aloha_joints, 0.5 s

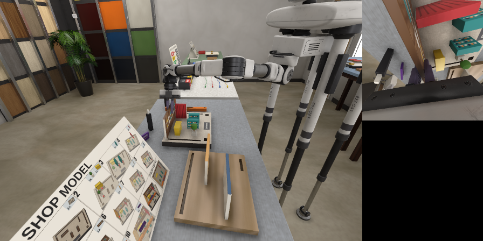R joints -26 105 102 85 91 93 52, 823 -80 122, 12 34 -93, -94 34 0, 10. Torso joints 669. Base. Camera 909 786 549, -14 -86 -49, -98 19 -5
[-0.452, 1.825, 1.772, 1.484, 1.590, 1.624, 0.915, 0.09, 0.669, 0.000, 0.000, 0.000]

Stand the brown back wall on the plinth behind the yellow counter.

[-0.451, 1.824, 1.774, 1.482, 1.590, 1.624, 0.916, 0.22, 0.669, 0.000, 0.000, 0.000]
